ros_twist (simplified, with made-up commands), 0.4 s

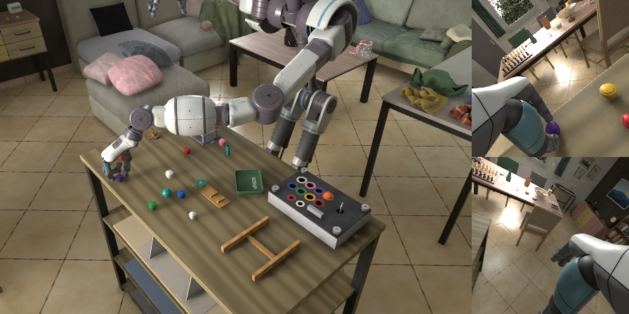R 419 -459 1312, -1 0 -100, 90 -44 -1, 119, tips 21 -14 152, 30 130 154, 6 130 155. L 980 14 929, 1 0 -100, -99 12 -1, 12, tips 21 -36 153, 23 -83 155, 9 -54 93. Base. Camera 1390 1165 1862, -52 -61 -60, -76 65 0

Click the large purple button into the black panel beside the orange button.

right_twist: {linear: {x: 0.000, y: 0.000, z: 0.000}, angular: {x: 0.00, y: 0.00, z: 0.00}}
right_gripper: {position: 0.119}
right_thumb: {thumb_x: 0.000, thumb_y: 0.000, thumb_z: 0.000}
right_index: {index_x: 0.000, index_y: 0.000, index_z: 0.000}
right_middle: {middle_x: 0.000, middle_y: 0.000, middle_z: 0.000}
left_twist: {linear: {x: -0.001, y: 0.001, z: 0.015}, angular: {x: 0.00, y: 0.00, z: 0.00}}
left_gripper: {position: 0.000}
left_thumb: {thumb_x: 0.003, thumb_y: -0.023, thumb_z: -0.005}
left_index: {index_x: 0.003, index_y: 0.020, index_z: -0.005}
left_middle: {middle_x: 0.000, middle_y: 0.000, middle_z: -0.010}
cmd_vel: {linear: {x: 0.000, y: 0.000}, angular: {z: 0.000}}
